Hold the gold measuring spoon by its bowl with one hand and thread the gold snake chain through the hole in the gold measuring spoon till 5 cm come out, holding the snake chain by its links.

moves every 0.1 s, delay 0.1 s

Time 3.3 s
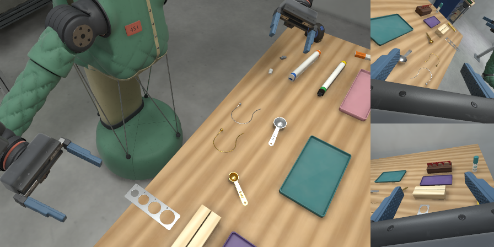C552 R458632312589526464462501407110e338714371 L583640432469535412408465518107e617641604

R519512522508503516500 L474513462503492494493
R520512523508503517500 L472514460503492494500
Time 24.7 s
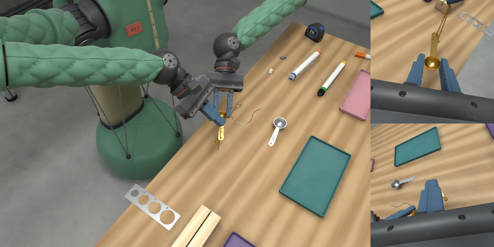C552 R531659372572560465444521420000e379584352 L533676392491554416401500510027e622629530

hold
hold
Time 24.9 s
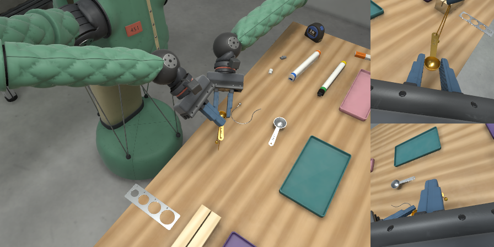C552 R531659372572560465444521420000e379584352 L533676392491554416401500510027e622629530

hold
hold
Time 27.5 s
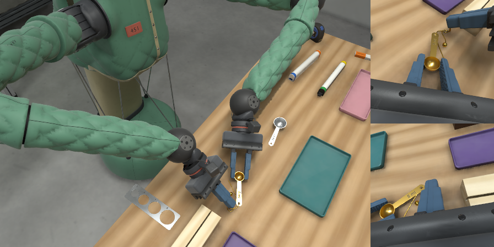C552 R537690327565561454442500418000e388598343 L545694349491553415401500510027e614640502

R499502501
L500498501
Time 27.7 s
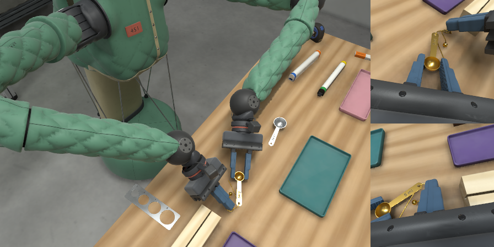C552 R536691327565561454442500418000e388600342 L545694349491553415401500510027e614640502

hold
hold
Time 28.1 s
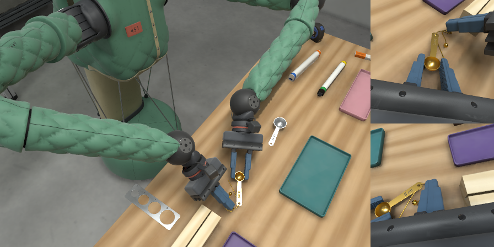C552 R536692327565561454442500418000e388600342 L545694349491553415401500510027e614640502

hold
L499498502
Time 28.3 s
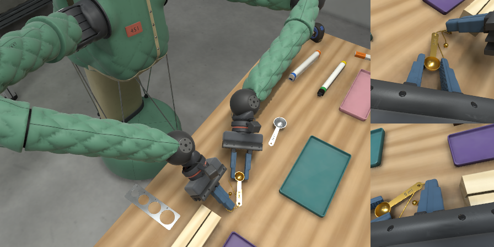C552 R536692327565561454442500418000e388600342 L545694349491553415401500510027e614640502

hold
hold
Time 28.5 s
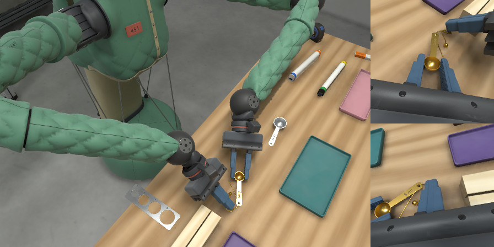C552 R536692327565561454442500418000e388600342 L545694349491553415401500510027e614640502

hold
hold
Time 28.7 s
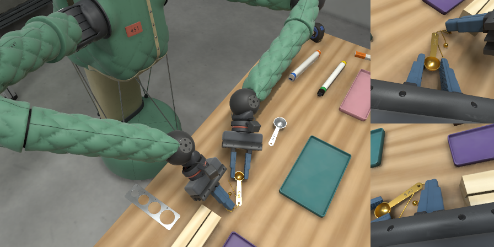C552 R536692327565561454442500418000e388600342 L544694349491553415401500510027e614640502

hold
hold
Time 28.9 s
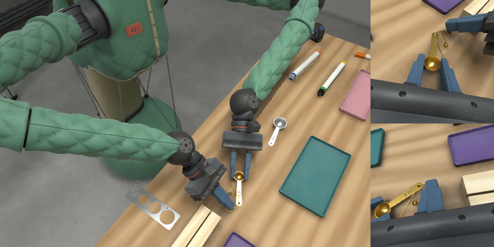C552 R536692327565561454442500418000e388600342 L545694349491553415401500510027e614640502

hold
hold
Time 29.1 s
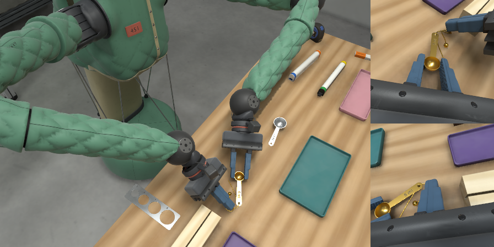C552 R536692327565561454442500418000e388600342 L545694349491553415401500510027e614640502

hold
hold
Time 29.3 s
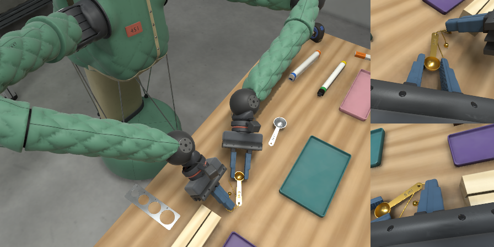C552 R536692327565561454442500418000e388600342 L545694349491553415401500510027e614640502

hold
hold
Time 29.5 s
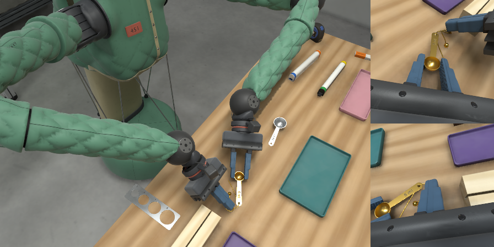C552 R536692327565561454442500418000e388600342 L545694349491553415401500510027e614640502

hold
hold
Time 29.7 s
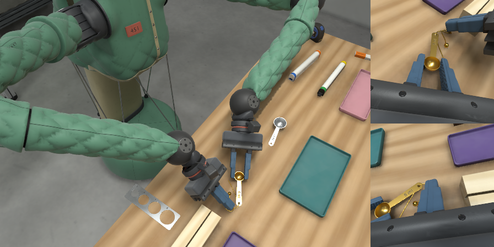C552 R536692327565561454442500418000e388600342 L545694349491553415401500510027e614640502

hold
hold
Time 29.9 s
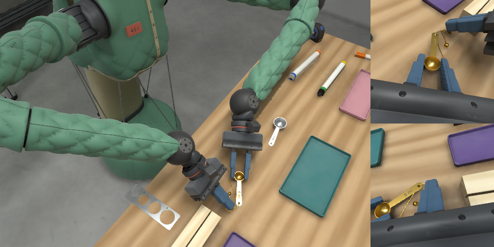C552 R536692327565561454442500418000e388600342 L545694349491553415401500510027e614640502

R499498501500500500524 L500498502500500500522
hold
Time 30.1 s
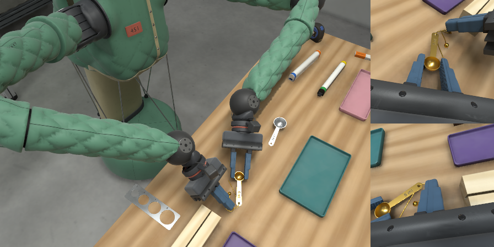C552 R536692327565561454442500418000e388600342 L545694349491553415401500510027e614640502

hold
hold
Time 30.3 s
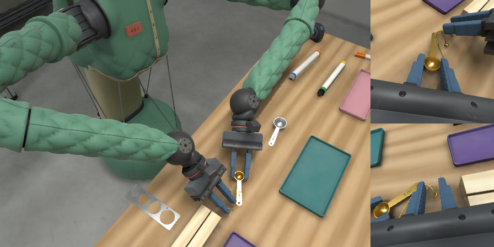C552 R536692327565561454442500418024e388600342 L545693350491553416401500510027e614640502

hold
hold
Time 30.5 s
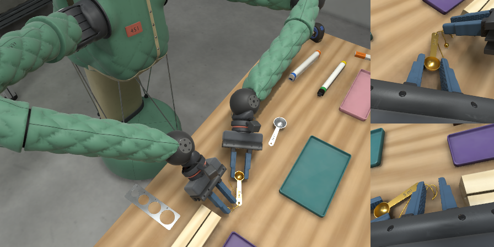C552 R536692327565561454442500418024e388600342 L545693350491553416401500510027e614640502

hold
hold
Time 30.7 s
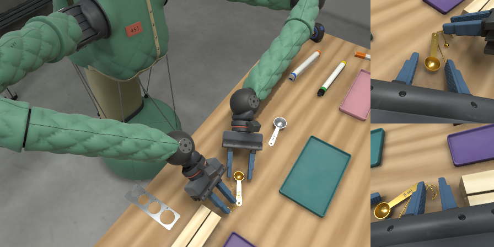C552 R536692327565561454442500418024e388600342 L545693350491553416401500510049e614640502

L500497501
R500494502 L500494502
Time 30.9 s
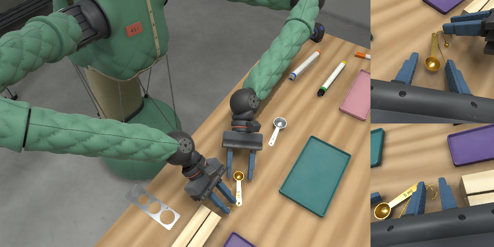C552 R536692327565561454442500418024e388600342 L545693350491553416401500510049e614640502

R499489503e505494501 L500489503
R497482504e502490504 L500482505
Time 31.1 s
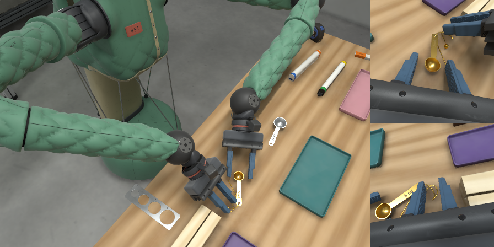C552 R536691327565561454442500418024e388600342 L545692350491553415401500510049e614639502

R494474505e497487506 L500475508
R491468507e492485508 L501469512
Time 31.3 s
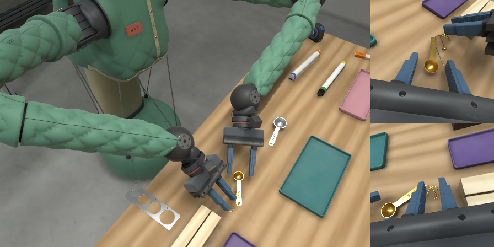C552 R536687328565561454442500418024e387598344 L545688351491553415401499510049e614637503

R488463509e488482511 L501463516
R485461512e484482513 L502461520e501473515
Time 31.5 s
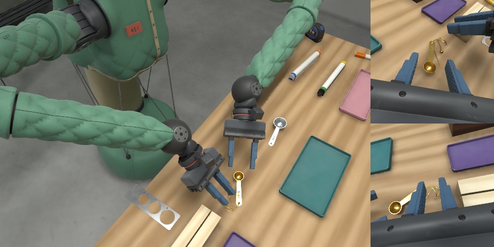C552 R533680329565561454442500418024e383594346 L545682353491553415401500510049e614632505

R484462512e484484513 L502463520e501474516
R487470510e489487509 L502470516e500480512
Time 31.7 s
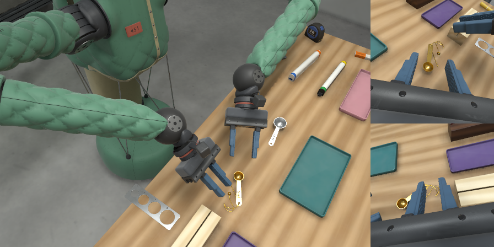C552 R530672332565561454442500418024e379591349 L545673357491552415401500510049e615626509

R492481506e496492505 L501481511e500488506
R497492503 L500492505500500500500e499496500
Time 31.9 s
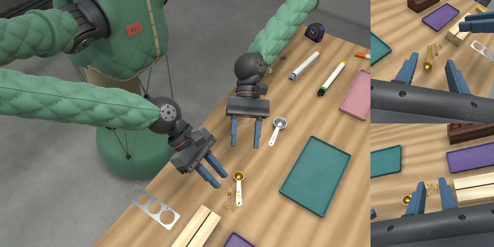C552 R528666333565561454443500418024e374588351 L546668360491553415401500510049e615621513

Le499501497
hold
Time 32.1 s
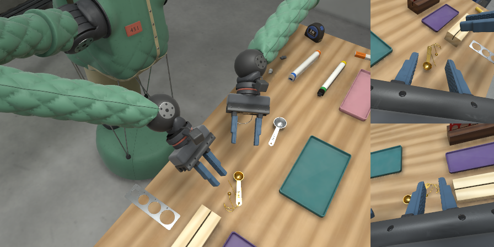C552 R527665334565561454442500418024e373587352 L546667361491553415401500510049e615619514

hold
hold
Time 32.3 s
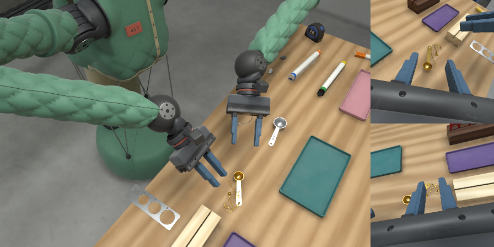C552 R527665333565561454442500418024e373587352 L546667360491553415401500510049e615619514

hold
R499498502
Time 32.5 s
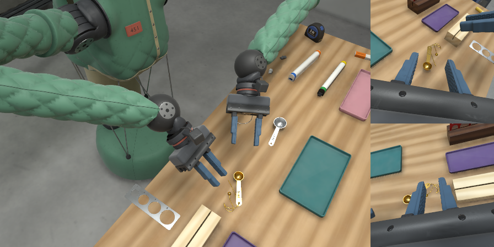C552 R527665334565561454442500418024e373587352 L546667361491553415401500510049e615619514

hold
hold
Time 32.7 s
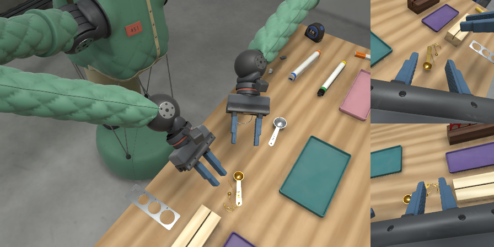C552 R527665334565561454442500418024e373587352 L546667361491553415401500510049e615619514

hold
hold
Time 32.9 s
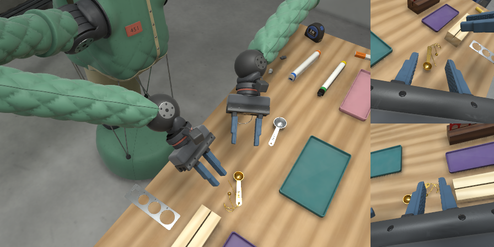C552 R527665334565561454442500418024e373587352 L546667361491553415401500510049e615620514

hold
hold
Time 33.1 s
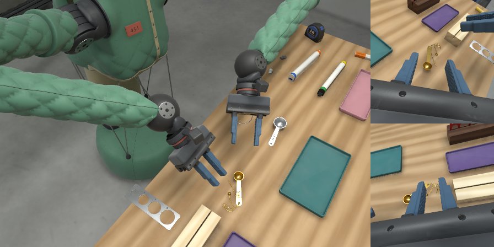C552 R527665334565561454442500418024e373587352 L546667361491553415401500510049e615620514

done
